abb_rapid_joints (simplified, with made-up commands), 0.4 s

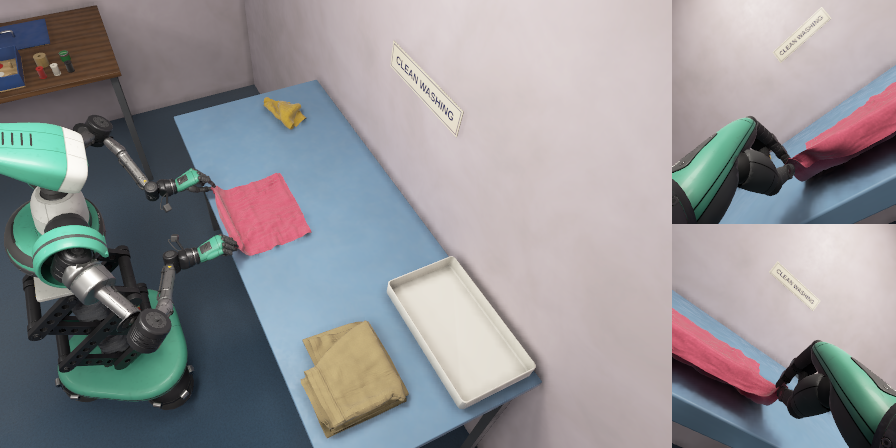R joints 68 61 -98 129 -36 -74 106, 519 -159 865, 74 0 -67, 67 0 74, 0, tips 12 44 121, 17 52 124, 6 45 63, -10 43 56, -22 42 51. L joints 64 61 -93 127 -36 -71 105, 527 160 864, 74 0 -67, -67 0 -74, 0, tips 16 -39 123, 17 -53 124, 7 -45 62, -10 -43 56, -22 -42 51. Torso joints 207. Base. Camera 356 -1274 2320, 28 57 -77, 91 -42 2
T_ROB_R: MoveAbsJ [67.6,61.4,-97.9,128.9,-35.7,-73.6,106.3], v10, fine, tool0;
T_ROB_R: g_MoveTo 0.0;
T_ROB_R: Set_thumb [12.4,44.0,121.4];
T_ROB_R: Set_index [17.4,51.5,123.7];
T_ROB_R: Set_middle [6.4,45.0,62.8];
T_ROB_R: Set_ring [-10.4,42.6,55.8];
T_ROB_R: Set_little [-22.0,41.8,50.9];
T_ROB_L: MoveAbsJ [63.6,61.0,-92.9,127.3,-35.7,-71.4,104.6], v10, fine, tool0;
T_ROB_L: g_MoveTo 0.0;
T_ROB_L: Set_thumb [15.7,-39.3,123.1];
T_ROB_L: Set_index [16.6,-53.3,123.9];
T_ROB_L: Set_middle [6.8,-45.1,62.5];
T_ROB_L: Set_ring [-10.5,-42.7,55.7];
T_ROB_L: Set_little [-21.9,-41.8,50.5];
Set_torso [207.1];
Set_base [0.0,0.0,0.0];

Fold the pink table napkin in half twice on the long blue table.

T_ROB_R: MoveAbsJ [76.1,61.7,-91.0,128.7,-8.9,-67.5,93.9], v150, fine, tool0;
T_ROB_R: Set_thumb [18.9,69.2,108.3];
T_ROB_R: Set_index [22.2,25.1,108.0];
T_ROB_R: Set_middle [6.4,45.0,62.7];
T_ROB_R: Set_ring [-10.6,42.5,56.1];
T_ROB_R: Set_little [-21.5,41.7,50.8];
T_ROB_L: MoveAbsJ [72.1,61.1,-86.3,127.1,-8.9,-66.1,91.8], v150, fine, tool0;
T_ROB_L: Set_thumb [19.7,-69.8,107.6];
T_ROB_L: Set_index [22.5,-26.0,108.7];
T_ROB_L: Set_middle [6.8,-45.2,62.5];
T_ROB_L: Set_ring [-10.7,-43.1,55.6];
T_ROB_L: Set_little [-21.4,-41.8,50.4];
Set_base [0.1,0.0,0.0];
